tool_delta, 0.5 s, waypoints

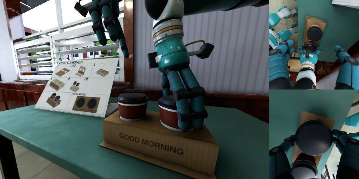R 96 74 199, 17 98 -2, -4 -1 -100, 97, tips 0 -58 145, 12 56 147, -12 55 147. L -40 -78 244, 26 96 -5, 18 0 98, 112, tips 0 65 146, 12 -64 147, -12 -64 147. Base. Camera 167, 0 14 99, 100 0 0

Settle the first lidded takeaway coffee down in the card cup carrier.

R501501469500500500516t500493500i500508500m500509500 L500500500500500500501t500500500i500500500m500500500 B500500500
